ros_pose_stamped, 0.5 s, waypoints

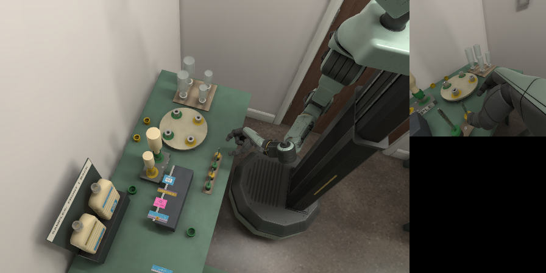R 362 140 125, 67 28 -69, 38 -92 0, 30, tips 20 22 149, 19 90 150, 8 52 90, -13 48 80. Base. Camera 375 775 1361, 7 -46 -88, -97 -25 5
pose: {position: {x: 0.3617, y: 0.1401, z: 0.1250}, orientation: {x: -0.902, y: -0.178, z: -0.385, w: 0.078}}
gripper: {position: 0.0301}
thumb: {thumb_x: 0.0195, thumb_y: 0.0219, thumb_z: 0.1485}
index: {index_x: 0.0194, index_y: 0.0899, index_z: 0.1498}
middle: {middle_x: 0.0080, middle_y: 0.0523, middle_z: 0.0895}
ring: {ring_x: -0.0133, ring_y: 0.0481, ring_z: 0.0797}
base: {forward: 0.0000, left: 0.0000, turn_left: 0.000}

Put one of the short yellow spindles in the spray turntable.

pose: {position: {x: 0.3618, y: 0.1403, z: 0.0794}, orientation: {x: -0.902, y: -0.178, z: -0.385, w: 0.078}}
gripper: {position: 0.0299}
thumb: {thumb_x: 0.0200, thumb_y: 0.0222, thumb_z: 0.1490}
index: {index_x: 0.0198, index_y: 0.0898, index_z: 0.1498}
middle: {middle_x: 0.0080, middle_y: 0.0523, middle_z: 0.0900}
ring: {ring_x: -0.0133, ring_y: 0.0480, ring_z: 0.0792}
base: {forward: 0.0001, left: 0.0000, turn_left: 0.000}
